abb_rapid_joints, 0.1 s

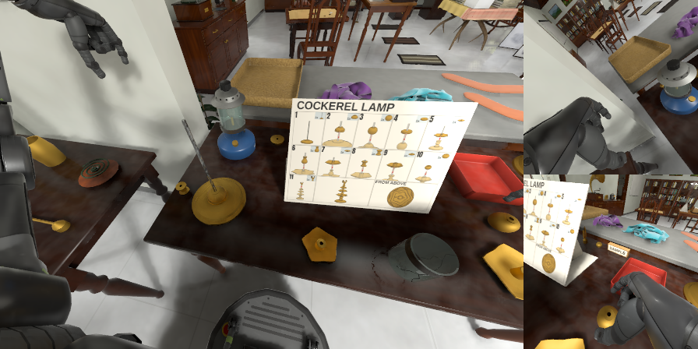R joints 92 77 -89 50 141 -75 -42, 486 -561 79, -12 49 -86, 97 26 1, 47, tips 15 4 124, 15 89 126, 6 44 74, -10 41 66, -21 39 59. L joints 101 56 -35 72 63 -104 2, 559 479 344, 0 0 -100, -100 0 0, 44, tips 15 -6 125, 15 -88 126, 6 -44 74, -10 -40 66, -22 -39 60. Torso joints 164. Base. Camera 171 17 496, 60 16 -78, 21 -98 -4
T_ROB_R: MoveAbsJ [91.7,77.5,-88.8,50.3,140.6,-74.7,-41.8], vmax, fine, tool0;
T_ROB_R: g_MoveTo 47.2;
T_ROB_R: Set_thumb [15.4,4.3,124.4];
T_ROB_R: Set_index [14.6,89.2,125.6];
T_ROB_R: Set_middle [6.1,43.9,74.4];
T_ROB_R: Set_ring [-10.2,40.5,66.1];
T_ROB_R: Set_little [-21.2,39.4,59.3];
T_ROB_L: MoveAbsJ [101.0,56.3,-34.8,71.9,63.4,-104.2,2.5], vmax, fine, tool0;
T_ROB_L: g_MoveTo 44.4;
T_ROB_L: Set_thumb [15.2,-6.3,124.8];
T_ROB_L: Set_index [15.3,-87.7,125.8];
T_ROB_L: Set_middle [5.9,-43.7,74.1];
T_ROB_L: Set_ring [-9.8,-40.4,66.0];
T_ROB_L: Set_little [-21.5,-39.1,59.8];
Set_torso [163.9];
Set_base [0.0,0.0,0.0];

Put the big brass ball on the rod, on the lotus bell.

T_ROB_R: MoveAbsJ [90.6,76.0,-88.7,47.0,141.2,-75.4,-43.7], vmax, fine, tool0;
T_ROB_R: g_MoveTo 47.0;
T_ROB_R: Set_thumb [15.3,4.6,124.4];
T_ROB_R: Set_index [14.7,89.9,125.3];
T_ROB_R: Set_middle [6.1,43.9,74.5];
T_ROB_R: Set_ring [-10.2,40.6,66.2];
T_ROB_R: Set_little [-21.5,39.3,58.6];
T_ROB_L: MoveAbsJ [101.0,56.3,-34.8,71.9,63.4,-104.3,2.5], vmax, fine, tool0;
T_ROB_L: g_MoveTo 44.8;
T_ROB_L: Set_thumb [15.3,-6.0,124.8];
T_ROB_L: Set_index [15.3,-87.9,125.8];
T_ROB_L: Set_middle [5.9,-43.7,74.2];
T_ROB_L: Set_ring [-9.9,-40.8,65.2];
T_ROB_L: Set_little [-21.3,-39.1,59.8];
Set_base [0.0,-0.1,0.0];
